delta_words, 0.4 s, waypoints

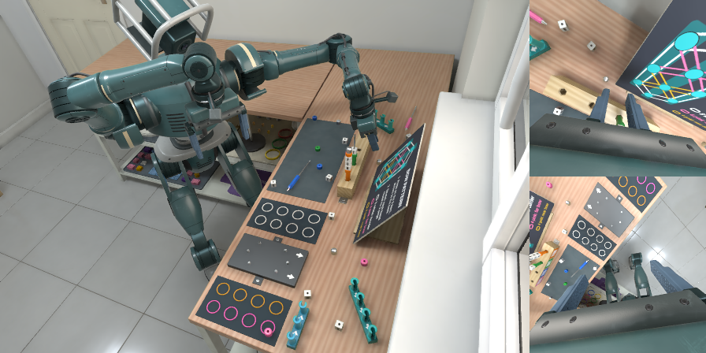R -173 538 687, 0 100 0, -88 0 -47, 110. L 241 761 893, 30 95 -4, -15 1 -99, 30. Base. Camera 1638, -9 69 72, 99 13 0

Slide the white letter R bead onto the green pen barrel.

R away 1 L right 112 down 45 away 114 ccw 20 tipleft 8 open 1 B500500500
